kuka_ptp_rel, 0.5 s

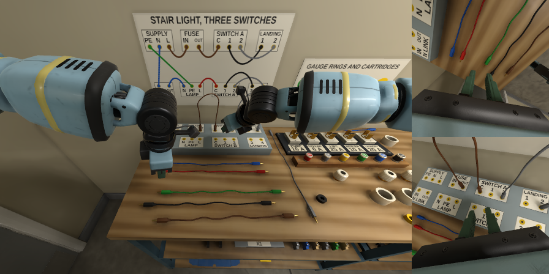R joints 133 31 -112 99 72 -47 51, 624 -84 127, 55 28 -78, 48 -88 2, 23. L joints 143 26 -114 114 103 -81 6, 439 131 117, 6 20 -98, -96 -25 -11, 23. Torso joints 412. Base. Head 0 42. Camera 194 0 465, 74 0 -67, 0 -100 0

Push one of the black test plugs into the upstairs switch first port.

R: PTP_REL {A1 2.90, A2 8.56, A3 0.00, A4 9.20, A5 12.93, A6 -4.98, A7 -24.97}
L: PTP_REL {A1 -0.96, A2 -11.59, A3 -2.59, A4 -3.24, A5 4.11, A6 -11.69, A7 -1.43}
